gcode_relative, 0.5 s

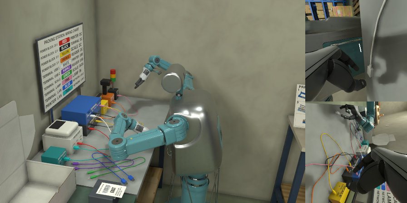R 477 -329 215, 58 0 -82, 0 100 0, 15, tips 15 26 124, 15 68 125, 6 44 74. L 307 23 39, -24 -73 -64, 95 -31 0, 16, tips 15 -25 124, 15 -68 125, 6 -43 74. Base. Camera -11 1639 974, 17 -90 -40, -98 -20 4

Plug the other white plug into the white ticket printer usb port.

T1 G91 G1 X0.0 Y0.0 Z0.0 A0.0 B0.0 C0.0 S15.1
T2 G91 G1 X1.3 Y5.8 Z-24.4 A0.0 B0.0 C5.7 S16.3
